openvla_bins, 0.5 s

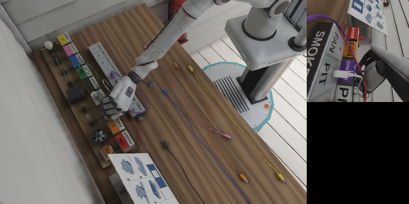R -227 39 1162, -83 37 41, 4 78 -63, 0, tips 19 53 152, 26 81 158, 9 64 89, -14 61 79, -31 60 72. Base. Camera 1119, 0 -46 -89

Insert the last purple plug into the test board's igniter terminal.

127 127 129 115 133 126 1 128 128 128 128 128 128 128 128 128 128 128 128 128 128 128 128 128 128
